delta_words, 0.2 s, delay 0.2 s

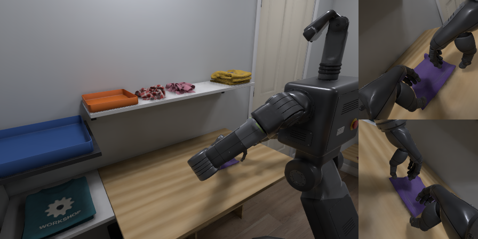R 326 667 1068, -15 99 1, -82 -13 56, 44, tips 15 17 124, 21 76 125, 4 76 126, -13 77 122, -28 79 109. L 215 658 1035, 6 99 12, 10 12 -99, 42, tips 15 -18 124, 21 -75 125, 4 -76 125, -13 -77 122, -27 -79 109. Base. Camera 1493, -2 35 94, 100 5 0

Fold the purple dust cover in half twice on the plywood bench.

R left 6 down 11 away 9 cw 1 open 1t500501500i500500500m500500500r500500500l500500500 L right 5 down 22 near 10 tipaway 1 cw 1 open 2t500501501i500499501m500500500r500500500l500500500 B500500500
